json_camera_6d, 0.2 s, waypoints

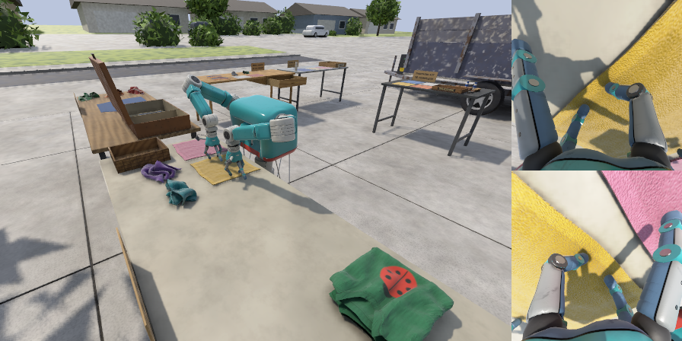R -246 -84 1420, 1 88 48, 82 -28 50, 37, tips 0 -25 123, 95 0 109, 0 25 123, -96 0 109. L -107 10 1254, 2 87 49, -82 30 -50, 37, tips 0 25 123, 96 0 109, 0 -25 123, -96 0 109. Base. Camera 640, -1 -87 -49
{"right": {"position": [-0.246, -0.084, 1.420], "rotation": [-0.572, -0.389, 0.722, 0.820, -0.284, 0.497], "gripper": 0.037, "thumb": [0.000, -0.025, 0.123], "index": [0.095, 0.000, 0.109], "middle": [0.000, 0.025, 0.123], "ring": [-0.096, 0.000, 0.109]}, "left": {"position": [-0.107, 0.010, 1.254], "rotation": [0.576, 0.395, -0.716, -0.817, 0.295, -0.495], "gripper": 0.037, "thumb": [0.000, 0.025, 0.123], "index": [0.096, 0.000, 0.109], "middle": [0.000, -0.025, 0.123], "ring": [-0.096, 0.000, 0.109]}, "base": [0.000, 0.000, 0.000]}

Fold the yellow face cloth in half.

{"right": {"position": [-0.245, -0.076, 1.425], "rotation": [-0.580, -0.384, 0.718, 0.814, -0.283, 0.507], "gripper": 0.037, "thumb": [0.000, -0.025, 0.123], "index": [0.095, 0.000, 0.109], "middle": [0.000, 0.025, 0.123], "ring": [-0.096, 0.000, 0.109]}, "left": {"position": [-0.106, 0.017, 1.259], "rotation": [0.570, 0.397, -0.720, -0.822, 0.292, -0.490], "gripper": 0.037, "thumb": [0.000, 0.024, 0.123], "index": [0.096, 0.000, 0.109], "middle": [0.000, -0.024, 0.123], "ring": [-0.096, 0.000, 0.109]}, "base": [0.000, 0.000, 0.000]}
